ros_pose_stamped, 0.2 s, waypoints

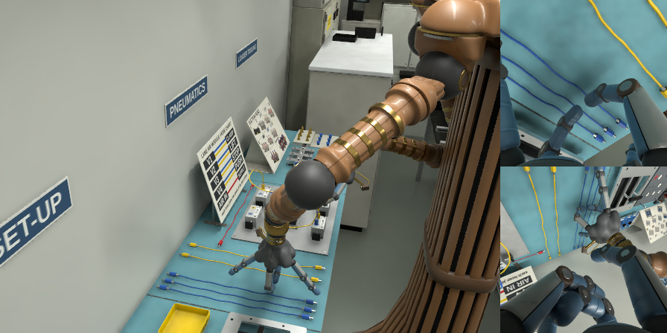R 384 79 289, 52 52 -67, 47 48 74, 0, tips 0 28 137, 30 0 179, 0 -23 92, -30 0 179. L 467 259 42, -1 0 -100, -5 -100 0, 12, tips 0 16 163, 146 0 158, 0 -16 163, -143 0 160. Base. Camera 252 1447 1071, 22 -87 -44, -97 -26 2
right_pose: {position: {x: 0.3837, y: 0.0793, z: 0.2891}, orientation: {x: 0.348, y: 0.846, z: 0.374, w: 0.156}}
right_gripper: {position: 0.0000}
right_thumb: {thumb_x: 0.0000, thumb_y: 0.0284, thumb_z: 0.1366}
right_index: {index_x: 0.0301, index_y: -0.0001, index_z: 0.1792}
right_middle: {middle_x: 0.0000, middle_y: -0.0230, middle_z: 0.0918}
right_ring: {ring_x: -0.0297, ring_y: 0.0001, ring_z: 0.1788}
left_pose: {position: {x: 0.4668, y: 0.2585, z: 0.0416}, orientation: {x: 1.000, y: -0.025, z: -0.003, w: 0.001}}
left_gripper: {position: 0.0117}
left_thumb: {thumb_x: 0.0000, thumb_y: 0.0156, thumb_z: 0.1629}
left_index: {index_x: 0.1459, index_y: 0.0001, index_z: 0.1575}
left_middle: {middle_x: 0.0001, middle_y: -0.0157, middle_z: 0.1626}
left_ring: {ring_x: -0.1434, ring_y: -0.0002, ring_z: 0.1599}
base: {forward: 0.0000, left: 0.0000, turn_left: 0.000}

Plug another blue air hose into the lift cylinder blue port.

right_pose: {position: {x: 0.3836, y: 0.0793, z: 0.2893}, orientation: {x: 0.348, y: 0.845, z: 0.374, w: 0.156}}
right_thumb: {thumb_x: 0.0000, thumb_y: 0.0369, thumb_z: 0.1186}
right_middle: {middle_x: 0.0000, middle_y: -0.0225, middle_z: 0.1038}
right_ring: {ring_x: -0.0299, ring_y: 0.0001, ring_z: 0.1794}
left_pose: {position: {x: 0.4685, y: 0.2598, z: 0.0097}, orientation: {x: 0.999, y: -0.049, z: -0.001, w: 0.002}}
left_gripper: {position: 0.0115}
left_thumb: {thumb_x: 0.0000, thumb_y: 0.0157, thumb_z: 0.1629}
left_index: {index_x: 0.1462, index_y: 0.0001, index_z: 0.1572}
left_middle: {middle_x: 0.0001, middle_y: -0.0153, middle_z: 0.1633}
left_ring: {ring_x: -0.1472, ring_y: -0.0002, ring_z: 0.1561}
base: {forward: 0.0002, left: 0.0000, turn_left: 0.000}
